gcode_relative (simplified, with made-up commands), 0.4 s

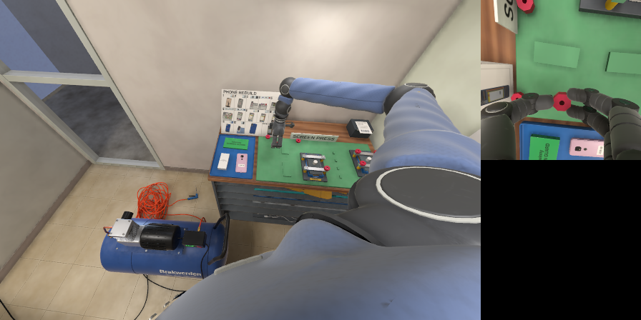R 689 -582 78, 1 0 -100, -86 52 -1, 19, tips 0 -22 159, 15 19 160, -15 20 160. Base. Head -28 52. Camera 124 -45 878, 54 -28 -79, -47 -88 0

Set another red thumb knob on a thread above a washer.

G91 G1 X-82.8 Y-18.2 Z17.7 A0.2 B0.3 C31.5 S4.8
